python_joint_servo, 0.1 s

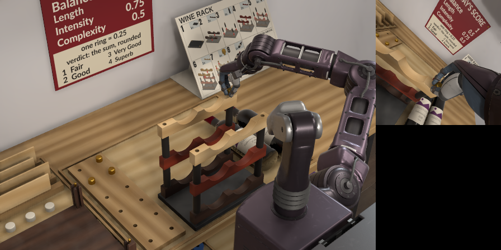R joints 130 63 -122 98 -93 61 -145, 539 -308 283, 2 0 -100, 100 0 2, 5, tips 15 30 103, 19 44 103, -1 51 104, -8 35 48, -18 35 43. Torso joints 681. Base. Camera -443 645 1209, 62 -50 -61, -64 -77 -1
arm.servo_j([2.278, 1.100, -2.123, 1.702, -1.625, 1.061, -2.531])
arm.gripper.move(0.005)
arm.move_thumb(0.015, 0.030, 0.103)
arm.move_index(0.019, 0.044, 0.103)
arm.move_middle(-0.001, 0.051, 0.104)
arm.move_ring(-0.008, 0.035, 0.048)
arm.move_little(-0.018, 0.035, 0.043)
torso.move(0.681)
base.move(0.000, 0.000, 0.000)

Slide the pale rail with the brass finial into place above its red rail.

arm.servo_j([2.248, 1.108, -2.136, 1.707, -1.638, 1.038, -2.525])
arm.gripper.move(0.000)
arm.move_thumb(0.015, 0.055, 0.090)
arm.move_index(0.017, 0.035, 0.099)
arm.move_middle(0.004, 0.036, 0.098)
arm.move_ring(-0.009, 0.035, 0.047)
torso.move(0.680)
